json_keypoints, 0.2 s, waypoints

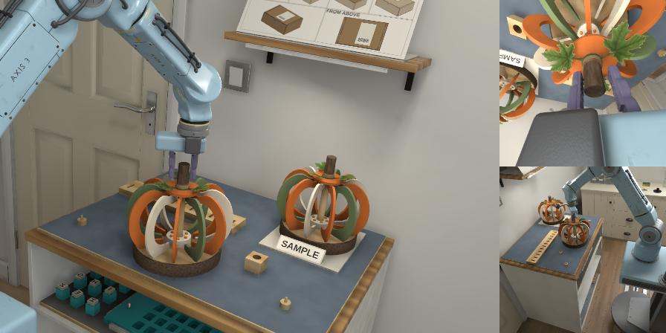R 580 -114 215, 0 0 -100, -57 82 0, 34. Base. Camera -264 -664 610, 85 41 -34, 47 -87 12
{"arm": {"points": [579.5, -113.3, 334.6, 595.1, -136.0, 214.7, 564.3, -91.7, 214.5]}, "base": [0.0, 0.0, 0.000]}

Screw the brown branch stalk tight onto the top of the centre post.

{"arm": {"points": [586.0, -102.7, 334.6, 612.8, -105.2, 214.5, 559.1, -100.7, 214.6]}, "base": [0.0, 0.2, 0.000]}
